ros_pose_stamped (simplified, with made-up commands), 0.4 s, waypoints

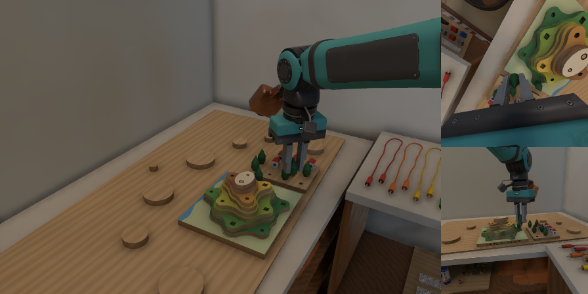R 665 -112 70, 0 0 -100, 32 95 0, 20. Camera 184 407 503, 73 -49 -49, -56 -83 -1
pose: {position: {x: 0.6648, y: -0.1116, z: 0.0702}, orientation: {x: 0.163, y: 0.987, z: -0.002, w: 0.002}}
gripper: {position: 0.0198}

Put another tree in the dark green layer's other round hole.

pose: {position: {x: 0.6171, y: -0.0022, z: 0.0673}, orientation: {x: 0.163, y: 0.987, z: 0.001, w: 0.001}}
gripper: {position: 0.0161}
